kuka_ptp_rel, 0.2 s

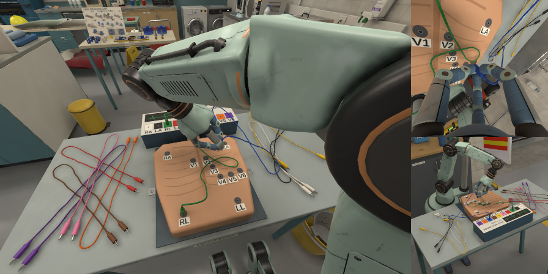R joints -34 5 92 -32 99 136, 361 87 151, -12 -58 -80, -11 -79 60, 10, tips 0 -18 147, 12 2 146, -10 0 145. Torso joints 87. Base. Head -13 46. Camera 80 192 484, 68 -16 -72, -22 -97 0

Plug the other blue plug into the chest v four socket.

PTP_REL {A1 -6.18, A2 1.02, A3 1.87, A4 -3.74, A5 2.23, A6 1.72}
GRIP(0.0)
